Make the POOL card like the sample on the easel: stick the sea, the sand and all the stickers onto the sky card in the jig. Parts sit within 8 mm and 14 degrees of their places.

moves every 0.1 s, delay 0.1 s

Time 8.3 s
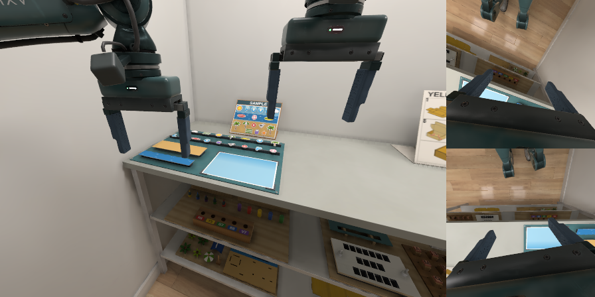C526 R534517316499600500401499514110e579478257 L467534318500600500401500513110e403493282 E508526

hold
R500499500 L500499500
R500495500e500495500 L500495500e500495500
R500489500e500489500 L500489500e500489500
R500484500e500483500 L500484500e500483500
R500480500e500480500 L500480500e500480500
R500475500e499478500 L500475500e501478500
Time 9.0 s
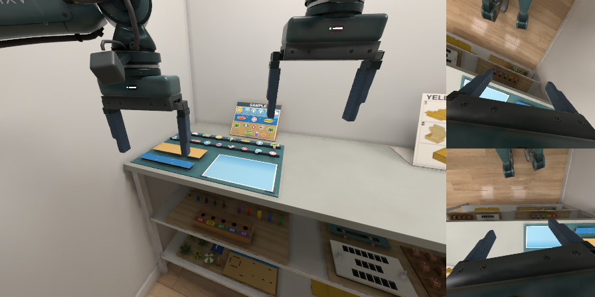C526 R534517316499600500401499514110e578477257 L467534318500600500401500513110e403492282 E508526

R500473500e499478500 L500473500e501477500
R500476500e499478500 L500476500e501477500
R500479500e500478500 L500478500e500478500
R500479500e500479500 L500479500e500479500
R500478500e500479500 L500479500e500479500
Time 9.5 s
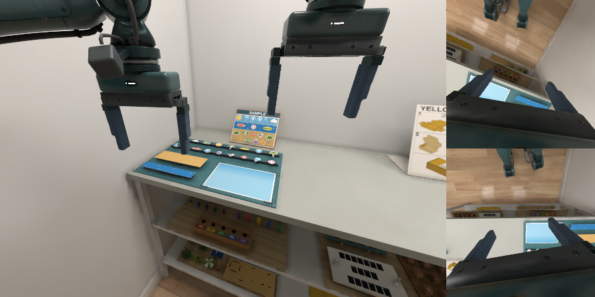C526 R534516316499600500401499514110e578476257 L467532318500600500401500514110e403492282 E508526

R500479500e500479500 L500480500e500479500
R500479500e500479500 L500479500e500479500
R500480500e500479500 L500480500e500479500
R500479500e500479500 L500479500e500479500
R500480500e500479500 L500480500e500479500
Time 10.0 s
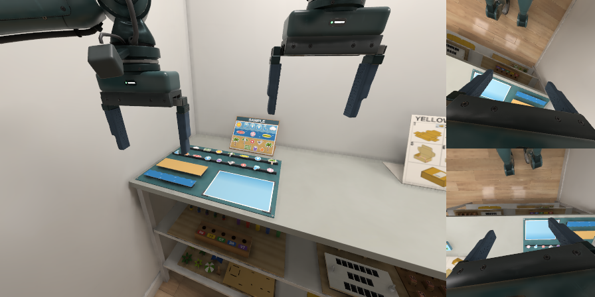C526 R534515316499600500401499514110e578476257 L467532318500600500401500513110e403492282 E508526

R500479500e500479500 L500479500e500479500
R500479500e500479500 L500478500e500479500
R500478500e500479500 L500478500e500479500
R500479500e500479500 L500480500e500479500
R500480500e501479500 L500481500e500479500
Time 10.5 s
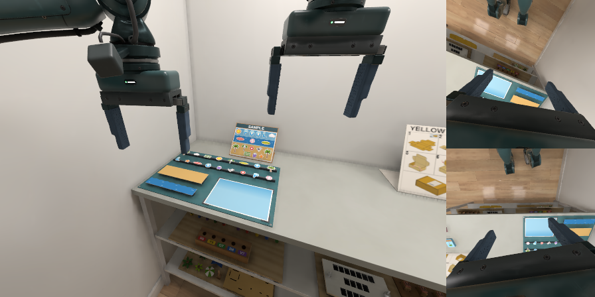C526 R534515316499600500401499514110e578476257 L467532318500600500401500513110e403492282 E508526

R500480500e500479500 L500479500e500479500
R500480500e500479500 L500479500e500480500
R500480500e500479500 L500480500e500480500
R500481500e501479500 L500481500e499480501
R500483500e502479500 L500484500e499480501
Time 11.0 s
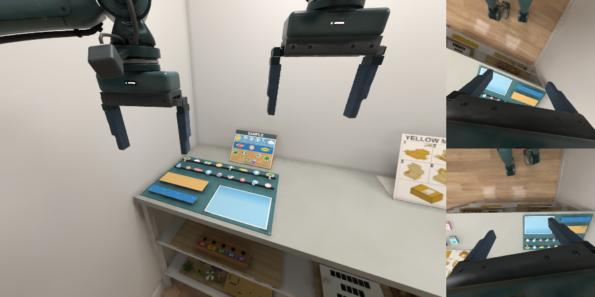C526 R534516316499600500401499514110e578476257 L467532318500600500401500513110e403492282 E508526

R500488500e502484500 L500489500e499484500
R500494500e501492500 L500494500e499492500
hold
hold
hold
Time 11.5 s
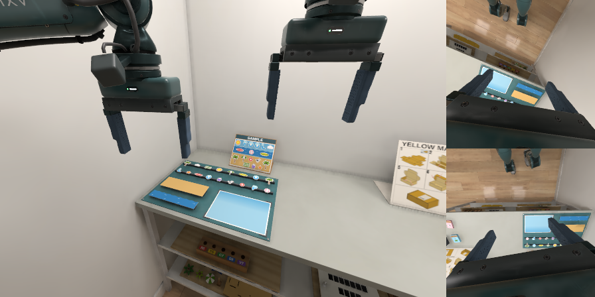C526 R534517316499600500401499514110e579478257 L467534318500600500401500513110e403493282 E508526

hold
B501501497
R500500500 B503504490
B507508479
B511512468
B514515458
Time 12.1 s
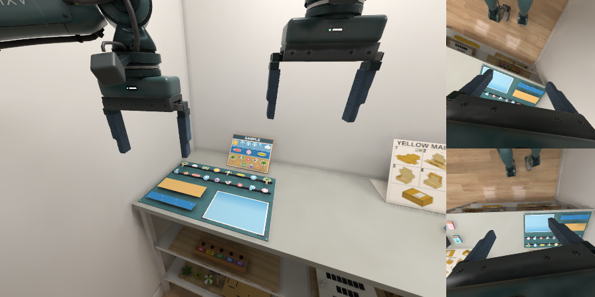C526 R534517316499600500401499514110e578478257 L467534318500600500401500513110e403493284 E508526

B517518449
B520521441
B523523434
B525525428
B527527423
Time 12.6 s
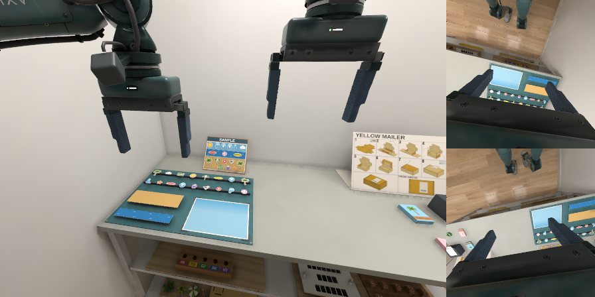C526 R534517316499600500401499514110e579478257 L467534318500600500401500513110e403493286 E508526

B528528420
B528528418
B529528417
B528528418
B528527421
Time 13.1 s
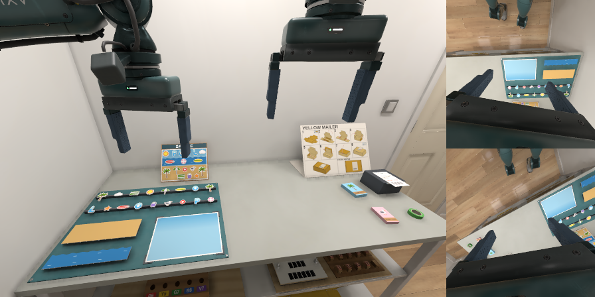C526 R534517316499600500401499514110e579478257 L467534318500600500401500513110e403493286 E508526

B526526424
B524525429
B522523436
B519520444
B516516452
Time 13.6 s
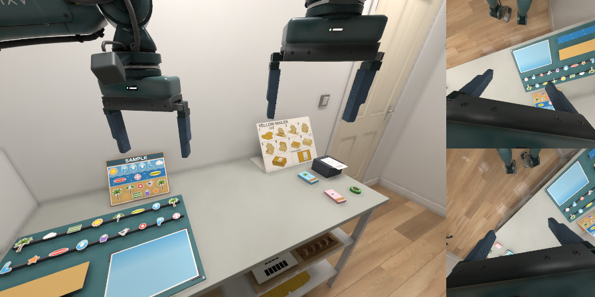C526 R534517316499600500401499514110e579478257 L467534318500600500401500513110e403493285 E508526

B513513461
B510510472
B506507483
B502503493
hold
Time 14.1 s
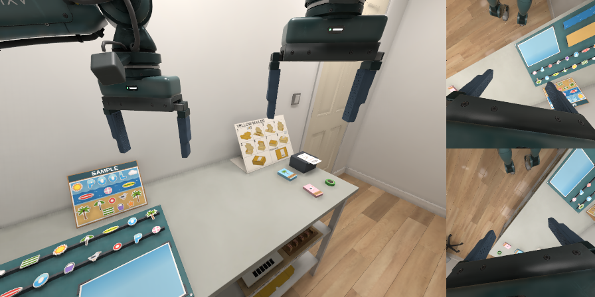C526 R534517316499600500401499514110e579478257 L467534318500600500401500513110e403493282 E508526

hold
hold
hold
hold
L500501500
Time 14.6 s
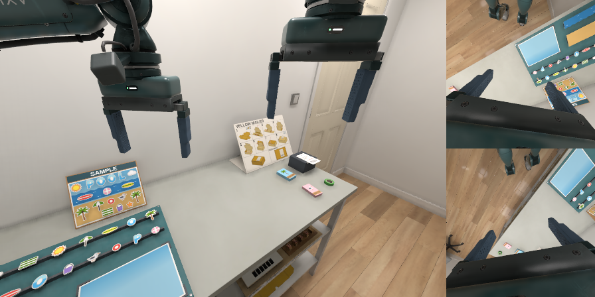C526 R534517316499600500401499514110e579478257 L467534318500600500401500513110e403493282 E508526

L500504501500499499500
L499508503499497498500
L498512505498495498500e494512507
L497517506498493497500e492516510
L497521507497491496500e489520510
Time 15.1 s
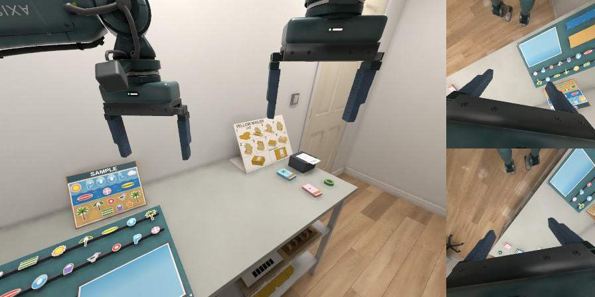C526 R534517316499600500401499514110e579478258 L467537319502600499400503510110e401496283 E508526

L496525507497489495500e488522509
L496529507496488495500e486526508
L494532507496486494500e484530507
L493536507495484494500e482533505
L492539506495481494500e481536503
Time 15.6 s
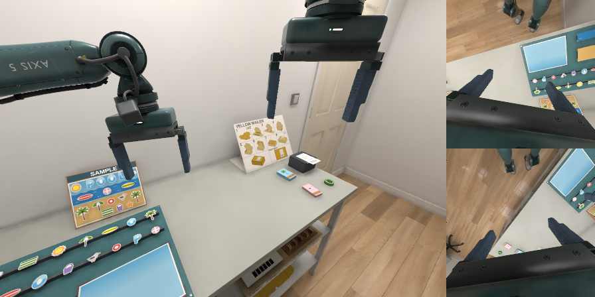C526 R534517316499600500401499514110e579478257 L464553323513599494402512486110e392512288 E508526

L490541504494479494500e480537499
L488543502494478494500e480538495
L486545499493476495500e479538490
L484546497493474496500e479536485
L482546495493473497500e478536480
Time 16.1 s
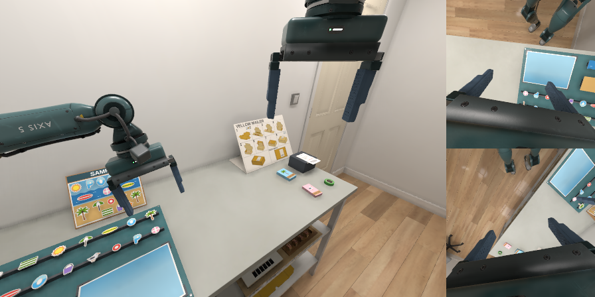C526 R534517316499600500401499514110e579478257 L458575324526596491417517447110e382531285 E508526

L479546492493472498500e479533476
L476545488492471499500e480526471
Re500502500 L474543485492471500500e481521467
L473541482493471501500e484516465
L471538480494471503500e485510463
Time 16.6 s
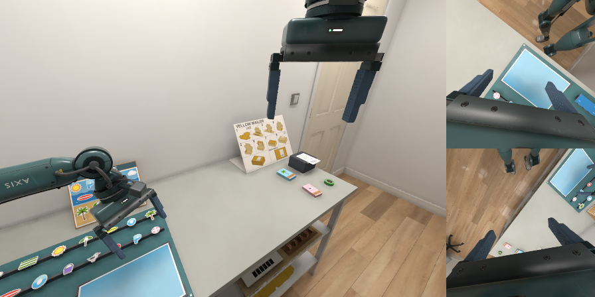C526 R534517316499600500401499514110e579478257 L446599319533594493456509411110e372544269 E508526

L469534478494472504500
L468530476494473505500
L467526475495475506500e492494465
Re501497500 L468523474495476507500e494487469
L469518474496478508500e497483473
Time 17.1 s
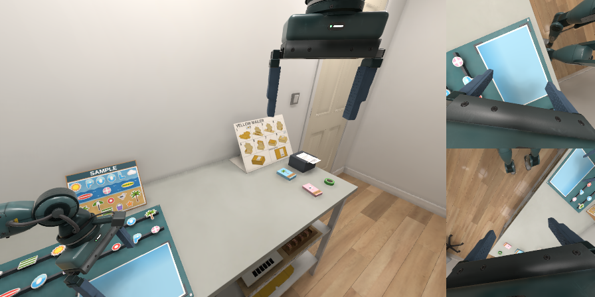C526 R534517316499600500401499514110e579478258 L429615307527596499503498400110e367544251 E508526

L467517472496478509500e498479473
L469512473497481509500e499475476
L475508476498484508500e501477482
L477506478498486508500e502479485
L480503481498488507500e503480489
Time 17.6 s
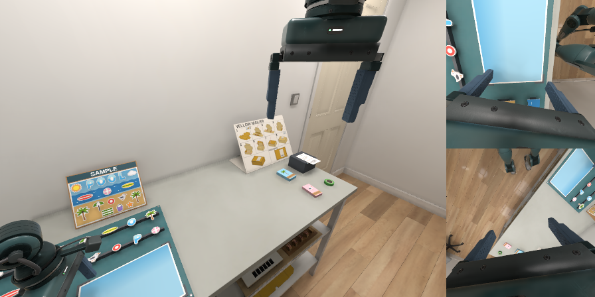C526 R534517316499600500401499514110e579478258 L415622293512599501537496407110e367532240 E508526

L483502483498490506500e503481492
L485501485499492505500e504482494
L488500488499494505500e503485496
L491499491499495504500e503488498
L494499494500497503500e503491500
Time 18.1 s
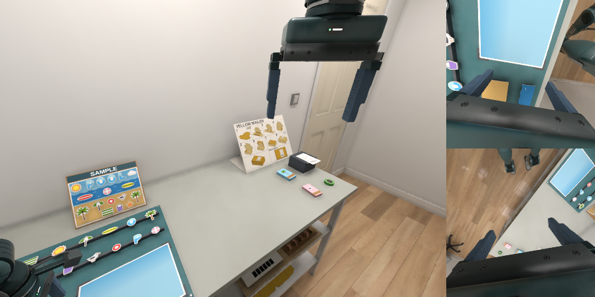C526 R534517316499600500401499514110e579478258 L407622286503600500550499414110e368525237 E508526

L495500496500498502500
L498500498
L499500499
hold
hold
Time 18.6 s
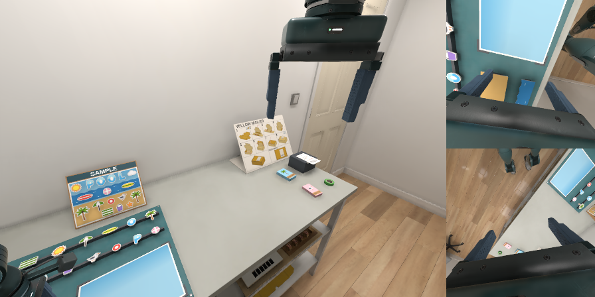C526 R534517316499600500401499514110e579478258 L405622284500600500553500415110e369522236 E508526

hold
E508504
E532514
E565528
E595541
E612548
E609547
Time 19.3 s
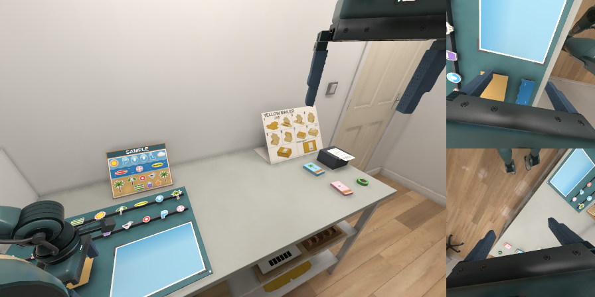C533 R557514305499600500408499540110e584475236 L424619308500600500529500404110e376519272 E524533

E587537
E553523
hold
hold
hold
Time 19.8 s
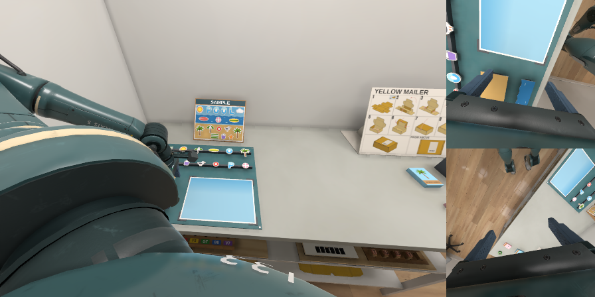C542 R581511281499600500429499570110e582471207 L458616331500600500493500400110e400516314 E545542

hold
hold
hold
L492500499500500500460
L483500498500500500460
L472500496500500500460
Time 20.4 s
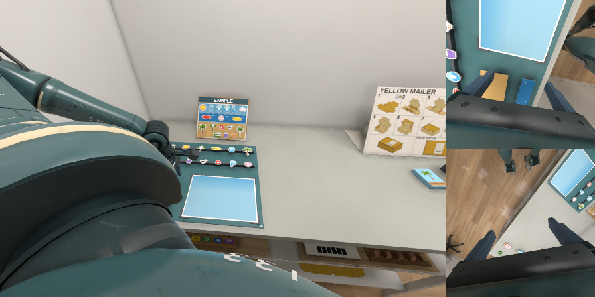C542 R581511281499600500429499570110e582471207 L456616331500600500492500400100e401515314 E545542

L464500495500500500460
L455501495
L450504495
L451511495
L457518495e499497494
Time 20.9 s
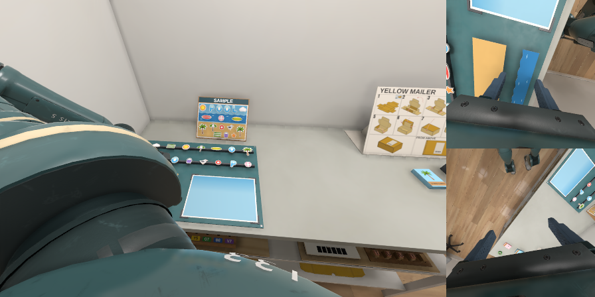C542 R581511281499600500429499570110e582471207 L432618328500600500492500400056e400500302 E545542

L468520496e497505500
L478517498
L487511499
L494506499
hold
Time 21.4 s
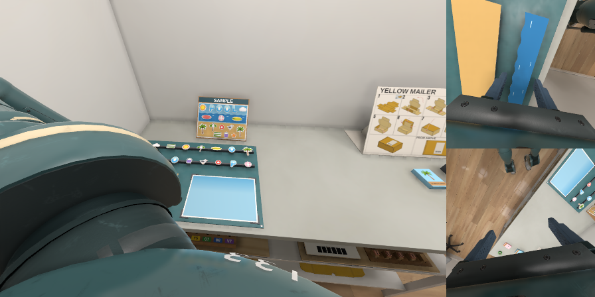C542 R581511281499600500429499570110e582471207 L421625327500600500492500400056e400502302 E545542

L499501500
hold
L500500500
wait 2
L498508500
L496515499
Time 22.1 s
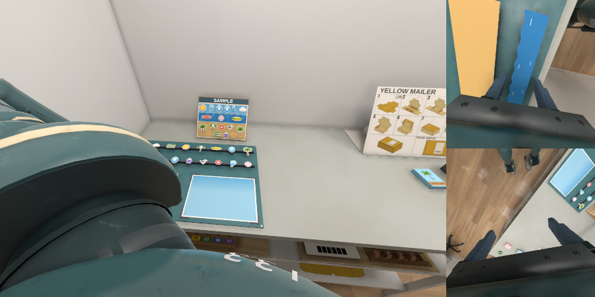C542 R581511281499600500429499570110e582471207 L421626327500600500492500400056e399504303 E545542

L497514499
L499507500
L500503500
hold
hold
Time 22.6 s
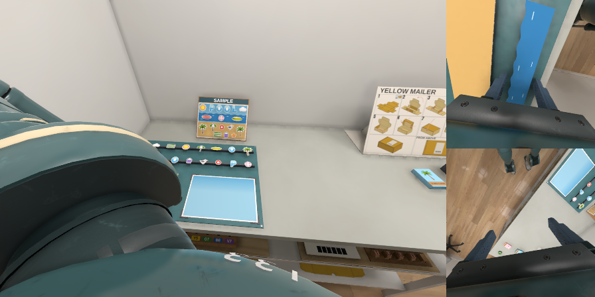C542 R581511281499600500429499570110e582471207 L420630327500600500492500400056e399507306 E545542

L500500500500500500483
hold
hold
hold
L500498500
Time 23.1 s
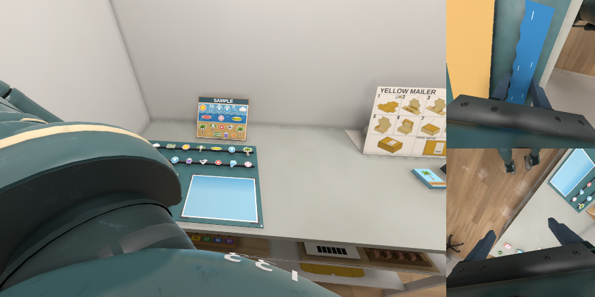C542 R581511281499600500429499570110e582471207 L420631326500600500492500400041e399507306 E545542

L500492500
L502486501500500500497
L512485502
L524488504
L537493506
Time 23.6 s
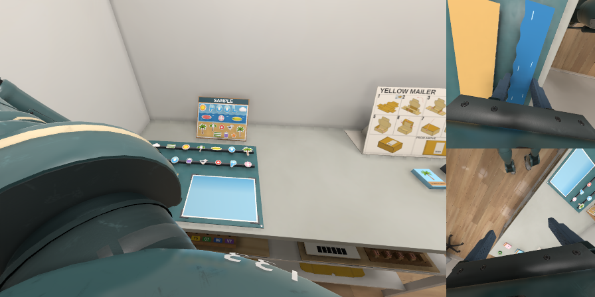C542 R581511281499600500429499570110e582471207 L425625327500600500492500400041e400503304 E545542

L545497508
L549499508
L549500508
L549500509
L549500508
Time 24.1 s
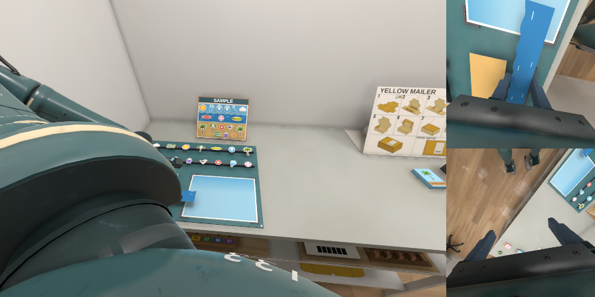C542 R581511281499600500429499570110e582471207 L450624332500600500492500400041e400516314 E545542

L549500508
L549500509
L548500509
L549501508
L549502508
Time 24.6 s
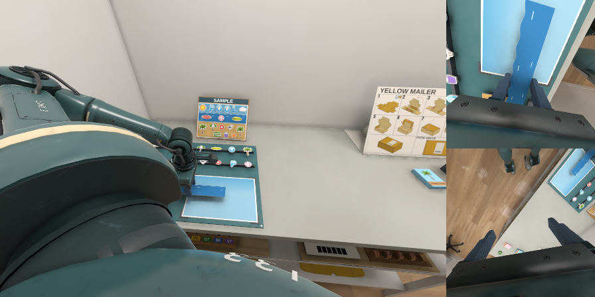C542 R581511281499600500429499570110e582471207 L475624336500600500492500400041e408536328 E545542

L547505508
L542508507
L536510506e530528515
L527509505
L517507503
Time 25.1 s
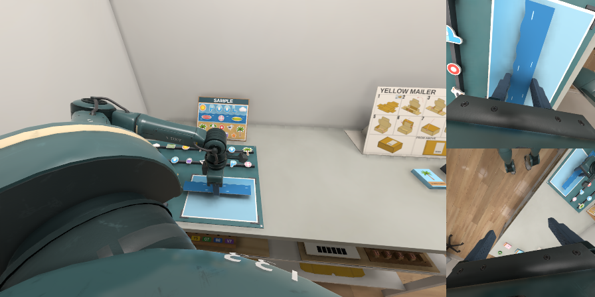C542 R581511281499600500429499570110e582471207 L496628340500600500492500400041e424554337 E545542

L508504501
L503502501
hold
hold
hold
L499507499
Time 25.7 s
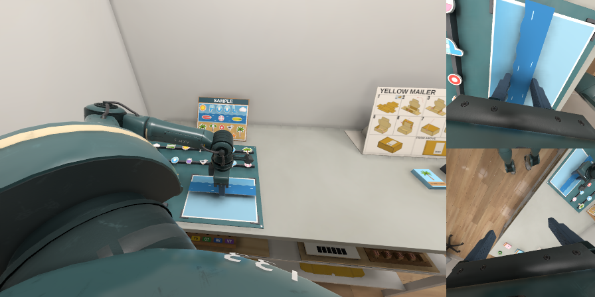C542 R581511281499600500429499570110e582471207 L498629340500600500492500400041e426556338 E545542

L498514499
L499513499
L500507500500500500506
hold
hold
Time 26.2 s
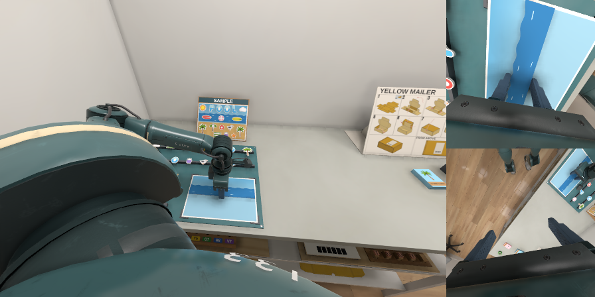C542 R581511281499600500429499570110e582471207 L498634340500600500492500400044e426557338 E545542

hold
L500499501
L500495501
L500491500
L500492500
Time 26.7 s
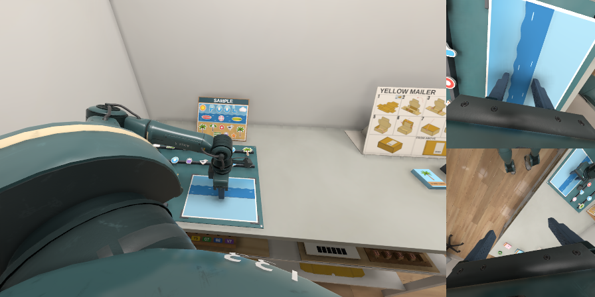C542 R581511281499600500429499570110e582471207 L498632340500600500492500400047e426557338 E545542

hold
hold
L500501499500500500480
hold
hold
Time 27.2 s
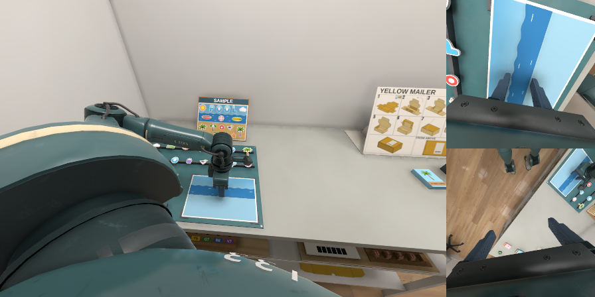C542 R581511281499600500429499570110e582471207 L498631340500600500492500400038e425556338 E545542

L500500500
hold
L500504500
L500508500
L500509500
L500506501
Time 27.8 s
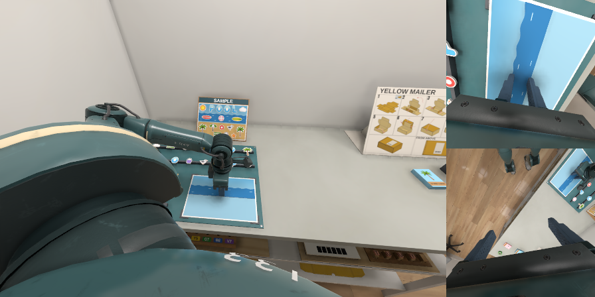C542 R581511281499600500429499570110e582471207 L498633340500600500492500400027e426557338 E545542

hold
hold
hold
L500497501
L498489501500500500540
L490479502500500500540
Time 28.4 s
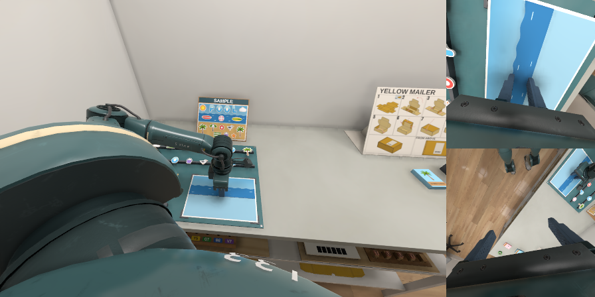C542 R581511281499600500429499570110e582471207 L498633340500600500492500400027e425556338 E545542

L479476503500500500540
L465482505500500500540
L455491507499500500540
L449497508499500500533
L448500508
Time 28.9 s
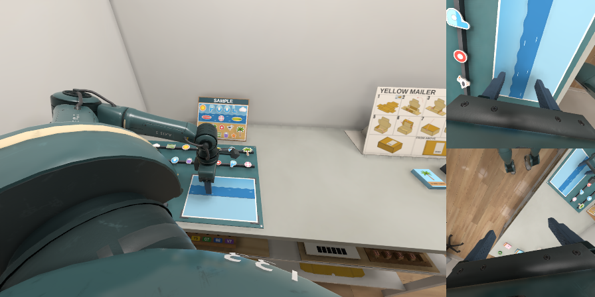C542 R581511281499600500429499570110e582471207 L484624342500600500492500400067e414544333 E545542

L448500507
L448500507e480465475
L448500508e485469476
L448501509e488472477
L448501508e491474479
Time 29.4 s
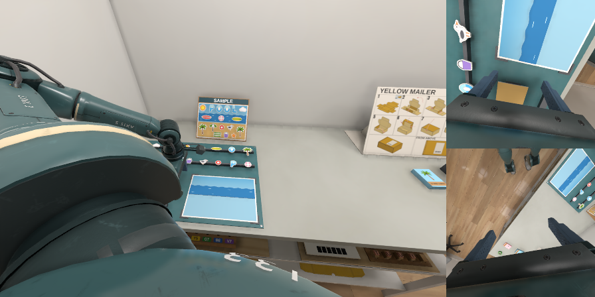C542 R581511281499600500429499570110e582472207 L454624347500600500492500400091e401522318 E545542

L449500508e493478481
L451501508e494483484
L454503507
L463503506
L473502504
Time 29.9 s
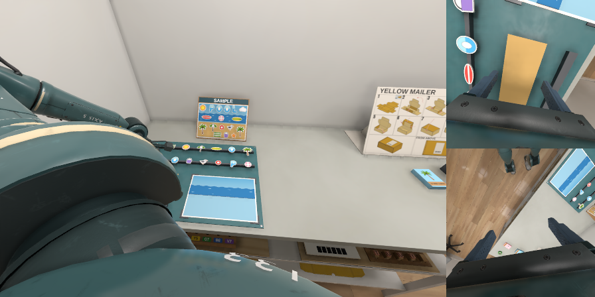C542 R581511281499600500429499570110e582471207 L429625350500600500493500400091e398514310 E545542

L484501503
L491501502
hold
L499500500
L500500500
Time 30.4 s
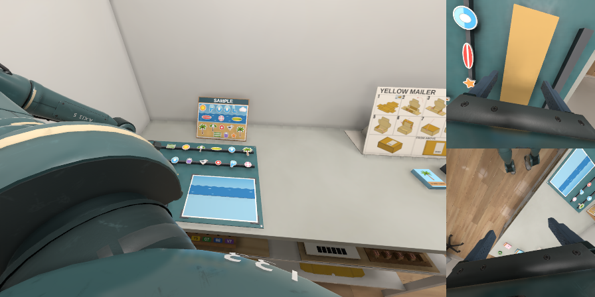C542 R581511281499600500429499570110e582471207 L422626351500600500492500400091e398513309 E545542

hold
hold
L500508500
L500515500
L500514499
L500508499
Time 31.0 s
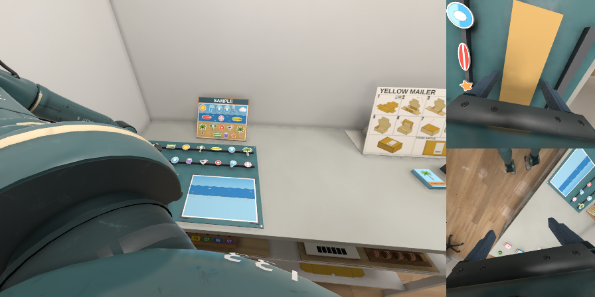C542 R581511281499600500429499570110e582471207 L422629351500600499492499400091e399515311 E545542

L500503500
hold
hold
L500500500500500500483
hold
hold
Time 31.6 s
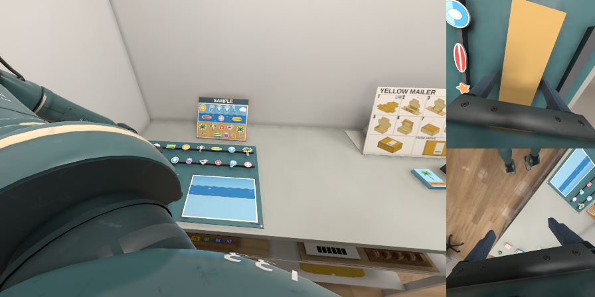C542 R581511281499600500429499570110e582471207 L422631351500600500492500400088e399516312 E545542

hold
L500499500
L500493500
L502486500
L511485496
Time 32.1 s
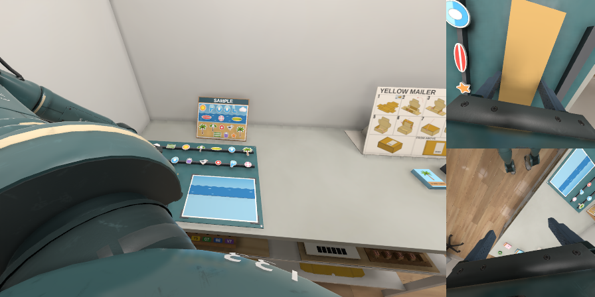C542 R581511281499600500429499570110e582471207 L422630351500600499492499400076e399516312 E545542

L523488491
L535493487
L542496484e502506506
L546499482e501512509
L547500483
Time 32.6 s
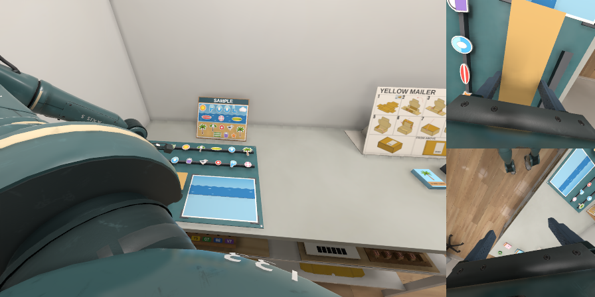C542 R581511281499600500429499570110e582471207 L438624345500600500492500400076e399515312 E545542

L547500483
L546500483
L546500483
L546500483
L546500482
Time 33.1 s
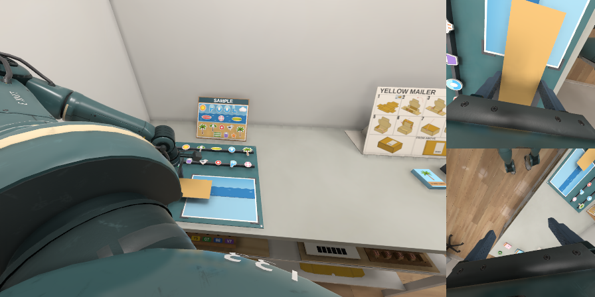C542 R581511281499600500429499570110e582471207 L462624337500600500492500400076e404528323 E545542

L546500483
L546502483
L545504483500500499500
L541508485
L534510487
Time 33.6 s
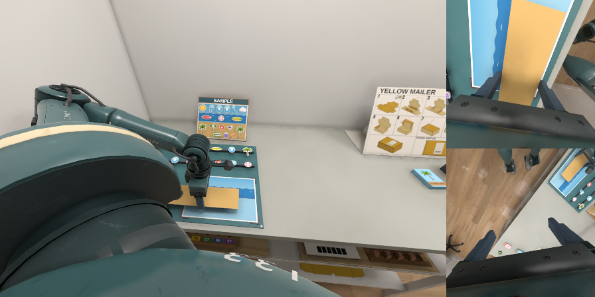C542 R581511281499600500429499570110e582471207 L484625329500600500492500400076e414545332 E545542

L525509490
L516507494
L508504497
hold
L500500500
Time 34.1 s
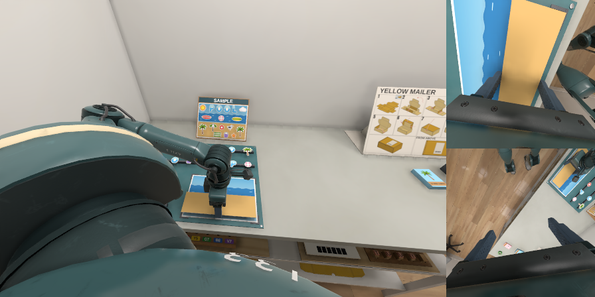C542 R581511281499600500429499570110e582471207 L496629324500600500492500400076e424557337 E545542

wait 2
L502504500
L504508499
L503509499
L501507500
L500505500
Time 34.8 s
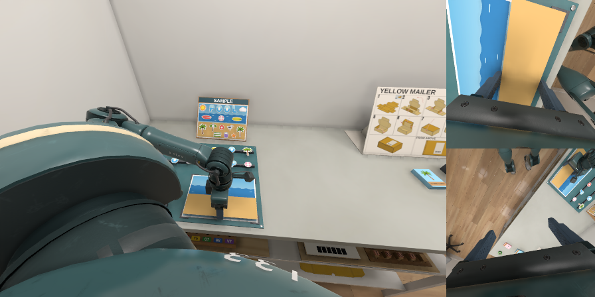C542 R581511281499600500429499570110e582471207 L497632324501600500492500400076e425559337 E545542

L500503500500500501506
L500502500
hold
hold
L500499500
